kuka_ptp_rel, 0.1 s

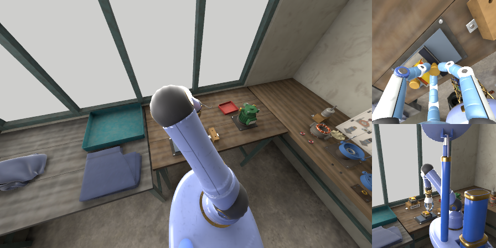R joints -51 37 -51 121 43 42 122, 441 57 84, 0 0 -100, -88 -48 0, 19, tips 0 -16 146, 15 9 146, -16 8 146. Torso joints 539. Base. Camera 15 143 756, 61 -7 -79, -11 -99 0

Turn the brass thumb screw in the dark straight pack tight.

PTP_REL {A1 -1.45, A2 1.30, A3 -2.07, A4 0.07, A5 2.06, A6 1.20, A7 9.06}
GRIP(3.9)
SET_thumb({thumb_x 0.0, thumb_y -5.3, thumb_z 3.3})
SET_index({index_x 7.4, index_y 3.2, index_z 4.5})
SET_middle({middle_x -7.4, middle_y 3.7, middle_z 5.0})
